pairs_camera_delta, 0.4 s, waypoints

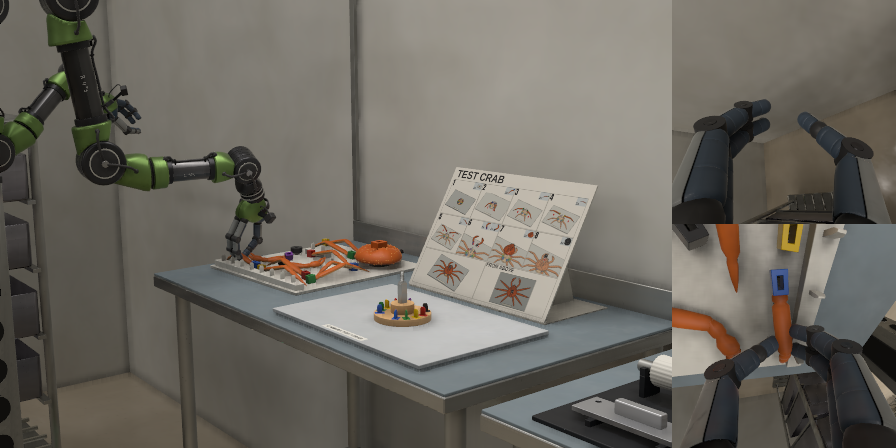R -240 75 2436, -25 96 12, -63 -7 -78, 9, tips 0 -13 144, 12 13 146, -12 12 146. L -586 -291 2802, 56 36 75, 27 78 -57, 29, tips 0 24 145, 12 -23 146, -12 -23 146. Base. Camera 1436, -2 -98 -18

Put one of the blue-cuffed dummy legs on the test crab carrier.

R: position x=-11 y=-40 z=-10 rotation rx=+3.3 ry=-0.6 rz=-11.2 grip=-9 thumb thumb_x=+0 thumb_y=+30 thumb_z=-18 index index_x=+0 index_y=-26 index_z=-14 middle middle_x=+0 middle_y=-25 middle_z=-13 | L: position x=+0 y=+0 z=+0 thumb thumb_x=+0 thumb_y=+0 thumb_z=+0 index index_x=+0 index_y=+0 index_z=+1 middle middle_x=+0 middle_y=+0 middle_z=+1
